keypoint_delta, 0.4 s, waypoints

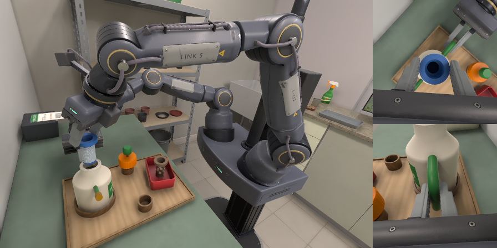R -243 393 413, 51 37 -77, -83 0 -55, 13. L -202 238 349, -44 88 16, 34 0 94, 44. Base. Camera 471, 6 46 89, 99 -13 0

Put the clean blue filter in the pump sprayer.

R500500500494501496505501503 L500527500498499495501499503 B500500500
